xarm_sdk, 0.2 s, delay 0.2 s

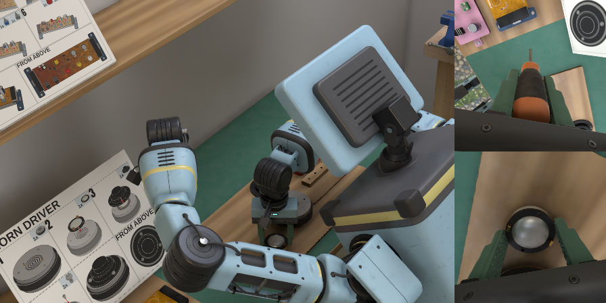R 422 68 34, 0 0 -100, 82 58 0, 58. L 516 297 248, -2 0 -100, 84 -54 -2, 29. Base. Camera -456 1145 1360, 55 -58 -60, -76 -64 -7
right.set_servo_cartesian([422.5, 67.6, 33.5, 179.9, 0.3, 125.3])
right.set_gripper_position(451)
left.set_servo_cartesian([515.7, 297.0, 248.2, -179.1, 0.4, 57.0])
left.set_gripper_position(223)
base.move(0.0, 0.0, 0.0)

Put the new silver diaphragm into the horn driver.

right.set_servo_cartesian([423.8, 63.2, 70.3, 179.8, 0.3, 125.3])
right.set_gripper_position(429)
left.set_servo_cartesian([515.6, 297.2, 248.6, -179.1, 0.4, 57.0])
left.set_gripper_position(0)
base.move(-0.1, 0.1, 0.0)
